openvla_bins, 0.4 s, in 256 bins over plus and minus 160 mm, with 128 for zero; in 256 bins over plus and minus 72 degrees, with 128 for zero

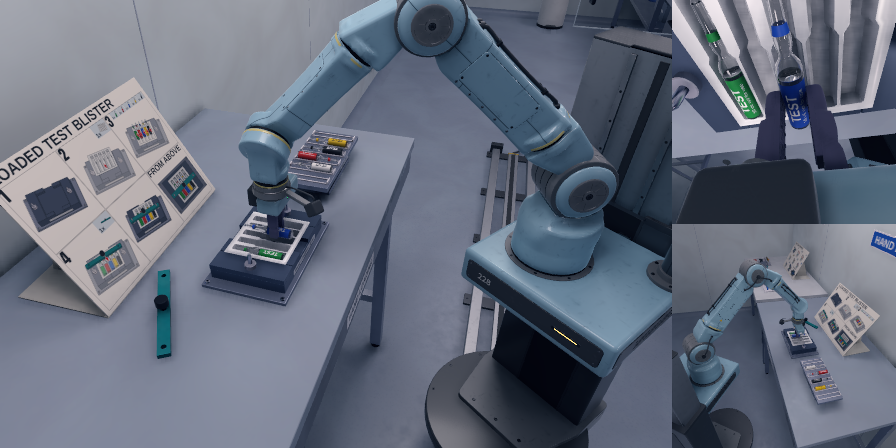R -117 12 986, -1 80 61, 30 -58 76, 17. Base. Camera 680, 0 -79 -61

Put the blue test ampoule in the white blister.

128 136 134 129 128 127 42 128 128 128
